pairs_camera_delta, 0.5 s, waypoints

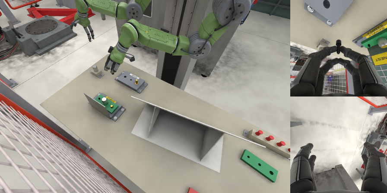R -455 -466 967, -39 34 85, -82 -54 -16, 126, tips 18 -74 147, 18 74 147, -18 74 147, -18 -74 147. L -200 -155 743, -57 52 64, 7 81 -58, 3, tips 18 9 146, 18 -10 147, -18 -5 145, -18 5 145. Base. Camera 643, 1 -58 -82

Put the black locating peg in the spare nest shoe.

R: position x=+0 y=+0 z=+0 rotation rx=+0.0 ry=-0.1 rz=+0.1 thumb thumb_x=+0 thumb_y=+0 thumb_z=+0 index index_x=+0 index_y=+0 index_z=+0 middle middle_x=+0 middle_y=+0 middle_z=+0 ring ring_x=+0 ring_y=+0 ring_z=+0 | L: position x=+61 y=-4 z=+55 rotation rx=+0.5 ry=-0.7 rz=-1.1 grip=-3 thumb thumb_x=+0 thumb_y=-16 thumb_z=-8 index index_x=+0 index_y=+25 index_z=-13 middle middle_x=+0 middle_y=+20 middle_z=-11 ring ring_x=+0 ring_y=-20 ring_z=-11 | base forward=+0 left=+0 turn_left=+0.0
